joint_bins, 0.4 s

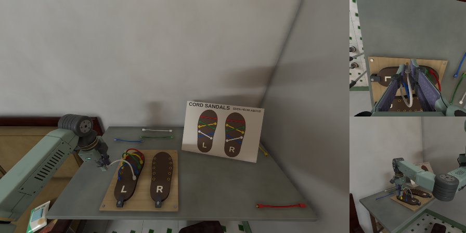R joints -98 87 75 106 89 98 -107, 589 342 114, 12 -2 -99, 98 15 11, 12. Torso joints 619. Base. Camera 245 6 609, 84 6 -54, 7 -100 0

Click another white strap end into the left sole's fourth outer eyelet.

148 126 145 90 84 126 156 0 126 128 128 128
